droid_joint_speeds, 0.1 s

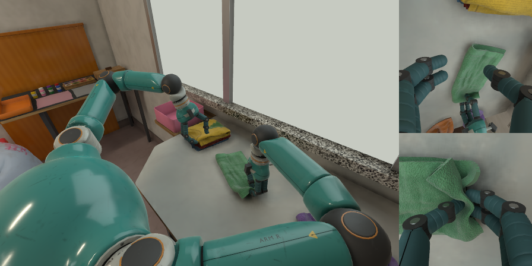R joints 116 65 -74 105 -84 84 1, 522 -128 24, 0 8 -100, -40 -91 -8, 1, tips 0 -10 144, 12 8 145, -12 9 145. L joints 131 81 -78 121 -79 72 62, 504 136 133, 25 -26 -93, 95 -11 28, 47, tips 0 33 145, 12 -32 147, -12 -31 146. Torso joints 278. Base. Camera 106 -402 598, 49 67 -56, 77 -63 -8

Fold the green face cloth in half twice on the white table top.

[-0.02, 0.03, 0.00, 0.03, -0.01, -0.01, 0.00, 1.00, 0.000, -0.025, 0.016, 0.000, 0.030, 0.007, 0.000, 0.021, 0.013, 0.00, 0.00, 0.00, 0.00, 0.00, 0.00, 0.00, 0.62, 0.000, 0.000, 0.000, 0.000, 0.000, 0.000, 0.000, 0.000, 0.000, 0.000, 0.000, 0.000, 0.00]
